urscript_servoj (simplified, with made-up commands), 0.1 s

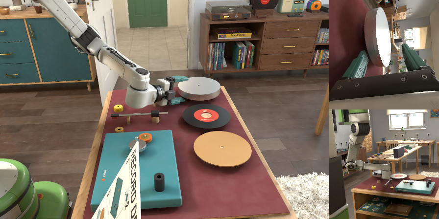R joints -67 41 119 100 43 -85 -10, 827 95 72, 80 57 -19, 16 11 98, 81. Torso joints 557. Base. Camera 717 -918 562, 3 87 -50, 100 -5 -3
servoj([-1.1714, 0.7209, 2.0705, 1.7457, 0.7589, -1.4879, -0.1670])
rq_move(36)
set_torso([0.557])
set_base([0.000, 0.000, 0.0000])

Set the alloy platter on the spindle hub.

servoj([-1.1540, 0.7261, 2.0371, 1.7037, 0.7466, -1.4490, -0.1761])
set_base([0.000, 0.000, -0.0001])
